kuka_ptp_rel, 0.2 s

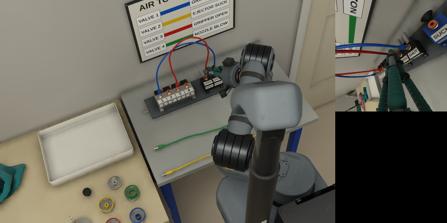R joints -46 86 70 92 87 63 -147, 697 -29 103, 79 36 -50, 14 -89 -43, 7. Torso joints 870. Base. Camera -339 367 1403, 57 -11 -81, -35 -93 -13

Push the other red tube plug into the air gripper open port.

PTP_REL {A1 0.19, A2 -0.34, A3 0.24, A4 -0.33, A5 0.08, A6 -0.16, A7 0.21}
GRIP(5.3)
